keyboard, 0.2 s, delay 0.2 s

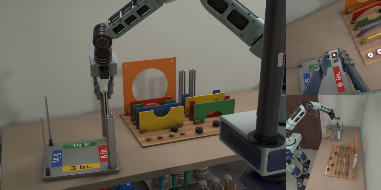R -163 482 1387, -8 88 46, 98 0 18, 29. Base. Camera 696, -1 33 94, 100 2 0

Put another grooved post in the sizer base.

> f5 x29
